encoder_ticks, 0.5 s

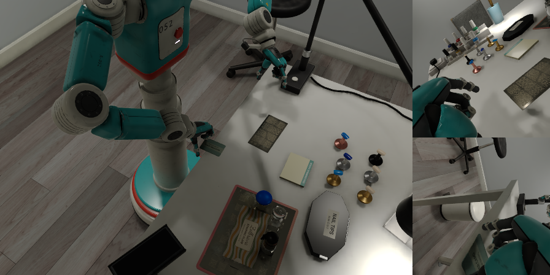R joints 73 59 -115 115 -112 16 131, 269 -93 752, 37 7 -93, -19 98 0, 47, tips 10 -8 81, 10 69 82, 4 29 49, -6 26 43, -14 26 39. L joints 30 72 -57 133 14 -46 88, 315 136 831, 15 -37 -92, -99 -5 -15, 47, tips 10 8 79, 10 -70 80, 4 -29 49, -6 -27 44, -14 -26 39. Torso joints 315. Camera 611 -501 1469, -39 47 -79, 77 64 0
2881,2714,743,3360,774,2229,3533,47,10,-8,81,10,69,82,4,29,49,-6,26,43,-14,26,39,2393,2863,1400,3567,2209,1528,3053,47,10,8,79,10,-70,80,4,-29,49,-6,-27,44,-14,-26,39,315

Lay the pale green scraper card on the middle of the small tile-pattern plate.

2885,2711,738,3354,787,2225,3523,20,10,11,82,10,52,83,4,29,49,-6,26,44,-14,26,40,2393,2863,1400,3567,2209,1528,3053,47,10,8,79,10,-69,80,4,-29,49,-6,-26,43,-14,-25,38,315
